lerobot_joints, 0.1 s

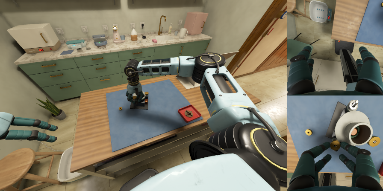R joints 97 42 -104 94 -86 80 -31, 506 -184 115, 0 0 -100, -13 -99 0, 22, tips 19 -18 131, 19 20 131, -19 18 131, -19 -18 131. L joints 131 62 -104 125 -62 98 -28, 352 213 296, 0 0 -100, 0 -100 0, 112, tips 19 66 131, 19 -66 131, -19 -66 131, -19 66 131. Torso joints 738. Base. Head -28 47. Camera 124 -38 578, 60 -33 -73, -47 -88 0
{"right_j1.pos": 97.0, "right_j2.pos": 42.0, "right_j3.pos": -104.2, "right_j4.pos": 93.9, "right_j5.pos": -85.6, "right_j6.pos": 79.9, "right_j7.pos": -31.5, "right_grip.pos": 20, "right_thumb_x.pos": 18.6, "right_thumb_y.pos": -18.4, "right_thumb_z.pos": 131.2, "right_index_x.pos": 18.6, "right_index_y.pos": 20.1, "right_index_z.pos": 131.4, "right_middle_x.pos": -18.6, "right_middle_y.pos": 18.0, "right_middle_z.pos": 130.5, "right_ring_x.pos": -18.6, "right_ring_y.pos": -17.8, "right_ring_z.pos": 130.8, "left_j1.pos": 131.0, "left_j2.pos": 62.5, "left_j3.pos": -103.6, "left_j4.pos": 125.1, "left_j5.pos": -61.6, "left_j6.pos": 98.2, "left_j7.pos": -27.6, "left_grip.pos": 100, "left_thumb_x.pos": 18.6, "left_thumb_y.pos": 66.1, "left_thumb_z.pos": 131.0, "left_index_x.pos": 18.6, "left_index_y.pos": -66.1, "left_index_z.pos": 131.1, "left_middle_x.pos": -18.6, "left_middle_y.pos": -66.1, "left_middle_z.pos": 131.1, "left_ring_x.pos": -18.6, "left_ring_y.pos": 66.1, "left_ring_z.pos": 131.0, "t1.pos": 737.8, "forward.pos": 0.0, "left.pos": 0.0, "turn_left.pos": 0.0, "pan.pos": -28.3, "tilt.pos": 46.5}

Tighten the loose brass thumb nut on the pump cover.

{"right_j1.pos": 96.9, "right_j2.pos": 41.9, "right_j3.pos": -104.2, "right_j4.pos": 93.9, "right_j5.pos": -85.6, "right_j6.pos": 79.9, "right_j7.pos": -28.3, "right_grip.pos": 22, "right_thumb_x.pos": 18.6, "right_thumb_y.pos": -19.8, "right_thumb_z.pos": 131.1, "right_index_x.pos": 18.6, "right_index_y.pos": 21.0, "right_index_z.pos": 131.1, "right_middle_x.pos": -18.6, "right_middle_y.pos": 14.7, "right_middle_z.pos": 131.5, "right_ring_x.pos": -18.6, "right_ring_y.pos": -14.6, "right_ring_z.pos": 130.8, "left_j1.pos": 131.0, "left_j2.pos": 62.5, "left_j3.pos": -103.6, "left_j4.pos": 125.0, "left_j5.pos": -61.6, "left_j6.pos": 98.2, "left_j7.pos": -27.6, "left_grip.pos": 100, "left_thumb_x.pos": 18.6, "left_thumb_y.pos": 66.1, "left_thumb_z.pos": 131.0, "left_index_x.pos": 18.6, "left_index_y.pos": -66.1, "left_index_z.pos": 131.1, "left_middle_x.pos": -18.6, "left_middle_y.pos": -66.1, "left_middle_z.pos": 131.1, "left_ring_x.pos": -18.6, "left_ring_y.pos": 66.1, "left_ring_z.pos": 131.0, "t1.pos": 737.8, "forward.pos": 0.0, "left.pos": -0.1, "turn_left.pos": 0.0, "pan.pos": -28.2, "tilt.pos": 46.5}
